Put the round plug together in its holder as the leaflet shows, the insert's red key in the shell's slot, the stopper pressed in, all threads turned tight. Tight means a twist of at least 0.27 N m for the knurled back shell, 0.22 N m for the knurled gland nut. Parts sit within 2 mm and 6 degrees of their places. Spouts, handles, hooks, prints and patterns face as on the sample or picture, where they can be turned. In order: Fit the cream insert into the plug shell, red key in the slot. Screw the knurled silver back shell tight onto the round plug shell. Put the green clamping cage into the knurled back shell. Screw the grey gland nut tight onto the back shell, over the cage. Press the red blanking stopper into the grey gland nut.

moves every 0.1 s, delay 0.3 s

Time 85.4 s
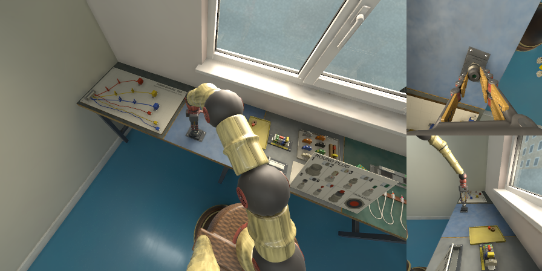C562 R484732393500600500475500403031e512591320

R500500498500561500500
R500500498500560500500
R500500498501560500500
R500500498501560500500
R500500498500560500500
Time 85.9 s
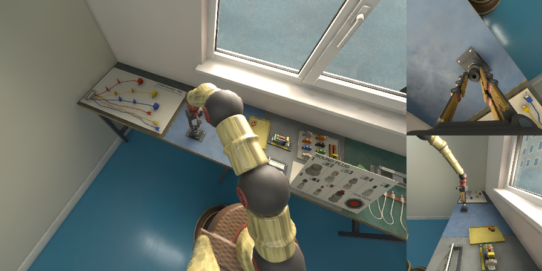C562 R484732393500600500403500476031e511591320

R500500498500560500500
R500500498501560500500
R500500498501560500500
R500500498501560501500
R500500498501560501500
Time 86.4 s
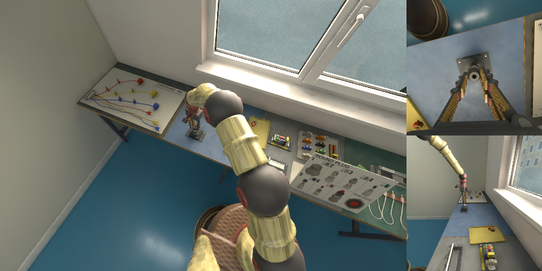C562 R484732393500600500432500573031e511591320

R500500498501560500500
R500500498500560500500
R500500498500560500500
R500500498501561500500
R500500498501557500510
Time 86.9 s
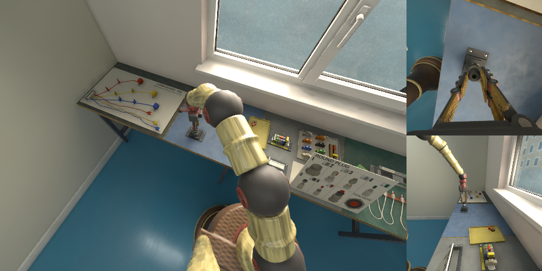C562 R484732393500600500531500595031e511591320

R500500499500536500507
R501499499500514501500
hold
R500499498501501500500
hold
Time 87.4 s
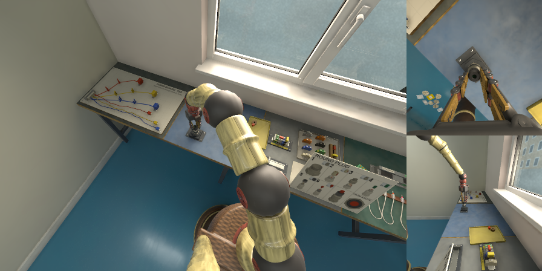C562 R484732393500600500588500548031e511592320

R500498498500500500504
hold
hold
hold
R501498498
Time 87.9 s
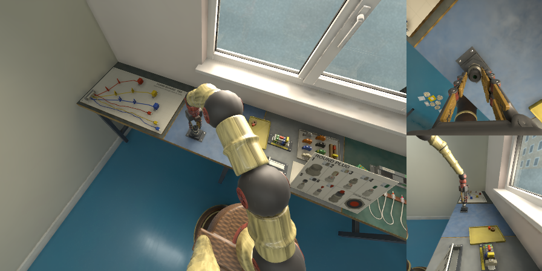C562 R484733393500600500588500548038e512592319

hold
R501497498500497500500
R501497499500479500500
R500498499500459500500
R500498499500448500500
R500498498500446500500
